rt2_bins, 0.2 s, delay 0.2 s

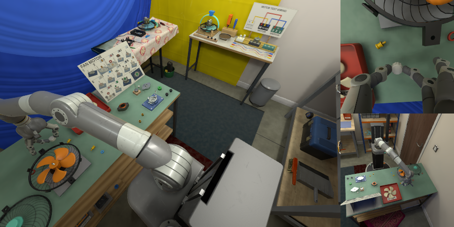R 760 283 60, 1 0 -100, 8 100 0, 25, tips 0 -25 175, 30 99 174, 0 23 178, -30 106 171. Base. Camera -13 100 779, 37 -46 -81, -78 -63 0

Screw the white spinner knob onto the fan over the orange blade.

0 126 134 148 127 127 156 239 128 128 128 128 127 128 128 128 128 128 124 129 128 128 128
